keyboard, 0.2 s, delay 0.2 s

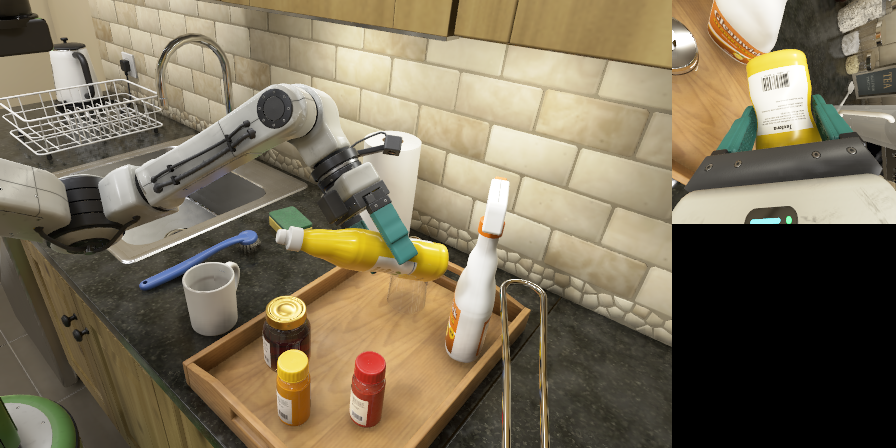R 83 353 500, 52 70 -48, 30 -69 -66, 76. Camera 1457, 2 52 86, 100 -3 0

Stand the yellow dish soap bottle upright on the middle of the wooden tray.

> k11 q15 j10 x8
